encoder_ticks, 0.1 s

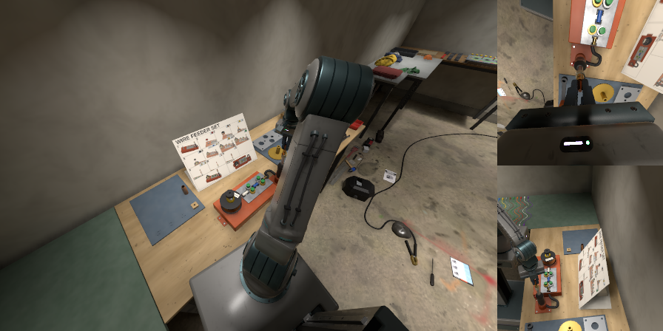R joints 64 22 23 103 -10 57 -152, 393 -351 262, 0 0 -100, 91 41 0, 9. Torso joints 594. Base. Camera -9 107 765, 57 -36 -73, -54 -84 0
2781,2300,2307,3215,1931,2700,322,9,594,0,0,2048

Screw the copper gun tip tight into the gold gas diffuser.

2746,2294,2262,3212,1952,2701,513,6,594,0,0,2048
